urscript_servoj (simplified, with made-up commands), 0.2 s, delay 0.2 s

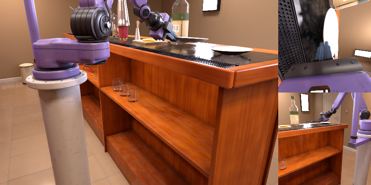R joints 51 -87 21 129 33 -33 72, 500 109 1055, 84 22 -49, 48 12 87, 4. Camera -70 -632 1126, 45 83 -32, 88 -48 -2
servoj([0.8972, -1.5114, 0.3708, 2.2492, 0.5834, -0.5844, 1.2529])
rq_move(244)

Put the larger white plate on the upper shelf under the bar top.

servoj([0.8996, -1.5198, 0.3482, 2.2577, 0.5826, -0.6134, 1.2497])
rq_move(255)
